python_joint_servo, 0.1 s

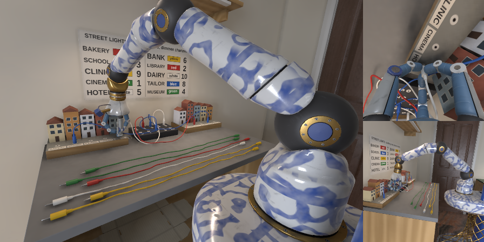R joints -30 50 -20 69 16 54 8, 653 185 46, 17 1 -99, 99 2 17, 8, tips 0 -11 143, 11 3 131, -12 4 131. Torso joints 493. Base. Camera -44 341 279, 80 -55 -25, -56 -83 4
arm.servo_j([-0.518, 0.874, -0.355, 1.200, 0.278, 0.949, 0.141])
arm.gripper.move(0.008)
arm.move_thumb(0.000, -0.011, 0.143)
arm.move_index(0.011, 0.003, 0.131)
arm.move_middle(-0.012, 0.004, 0.131)
torso.move(0.493)
base.move(0.000, 0.000, 0.000)

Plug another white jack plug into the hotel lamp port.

arm.servo_j([-0.518, 0.872, -0.356, 1.198, 0.277, 0.954, 0.142])
arm.gripper.move(0.000)
arm.move_thumb(0.000, -0.010, 0.142)
arm.move_index(0.006, 0.002, 0.128)
arm.move_middle(-0.007, 0.003, 0.128)
